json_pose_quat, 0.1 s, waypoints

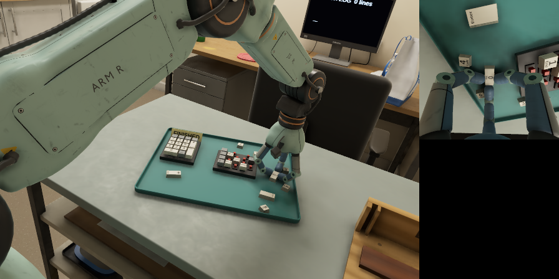R -219 -614 9, 0 0 -100, 87 -50 0, 16, tips 0 -17 133, 14 9 133, -13 7 132. Base. Camera -318 62 468, 35 -79 -50, -88 -46 12
{"arm": {"position": [-0.219, -0.614, 0.009], "rotation": [0.001, 0.866, 0.500, 0.000], "gripper": 0.016, "thumb": [0.000, -0.017, 0.133], "index": [0.014, 0.009, 0.133], "middle": [-0.013, 0.007, 0.132]}, "base": [0.000, 0.000, 0.000]}

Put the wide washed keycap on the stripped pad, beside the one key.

{"arm": {"rotation": [-0.003, 0.866, 0.500, 0.002], "thumb": [0.000, -0.017, 0.132], "index": [0.013, 0.008, 0.131], "middle": [-0.013, 0.008, 0.131]}, "base": [0.000, 0.000, 0.001]}
